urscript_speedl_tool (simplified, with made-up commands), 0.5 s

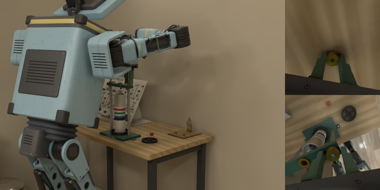R -71 262 2005, -1 100 0, 52 0 -85, 37. L -310 554 2320, 0 100 1, 98 0 22, 27. Base. Camera 570, 0 16 99, 100 0 0

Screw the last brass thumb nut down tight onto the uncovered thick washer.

right: speedl(in_tool([0.000, 0.001, 0.000, 0.00, 0.00, 0.77]), a=5)
right: rq_move(209)
left: speedl(in_tool([0.000, 0.000, 0.000, 0.00, 0.00, 0.00]), a=5)
left: rq_move(255)
set_base([0.000, 0.000, 0.000])
